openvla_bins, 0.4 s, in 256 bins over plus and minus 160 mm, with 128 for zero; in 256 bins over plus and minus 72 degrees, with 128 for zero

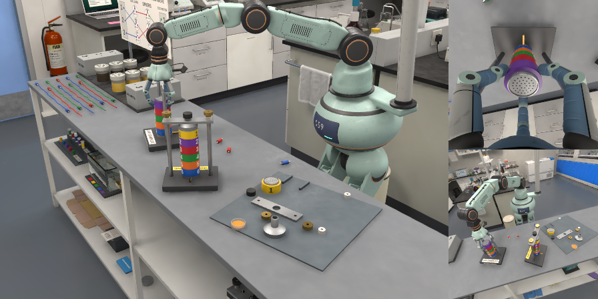R -233 -182 1791, 1 90 44, -24 43 -87, 55, tips 0 -35 146, 30 18 146, -32 18 146. Base. Camera 783, -2 -90 -44

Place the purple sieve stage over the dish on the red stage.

128 128 128 128 128 128 123 128 115 130 141 136 131 115 135 130 128 128 128
